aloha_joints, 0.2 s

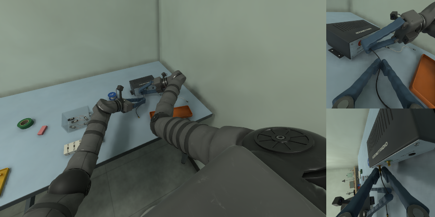R joints 54 -9 65 71 148 128 -64, 710 -293 47, 59 68 -44, -6 -50 -86, 7. L joints 47 -16 -31 45 -127 59 -72, 649 -268 27, 21 -89 -40, -95 -29 14, 0. Camera 87 -45 577, 57 -38 -73, -56 -83 0
[0.815, -0.272, -0.537, 0.781, -2.222, 1.022, -1.253, 0.00, 0.937, -0.156, 1.130, 1.237, 2.585, 2.226, -1.121, 0.06]

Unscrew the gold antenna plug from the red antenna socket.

[0.815, -0.272, -0.538, 0.782, -2.222, 1.022, -1.253, 0.00, 0.923, -0.236, 0.978, 1.378, 2.412, 2.141, -1.119, 0.05]
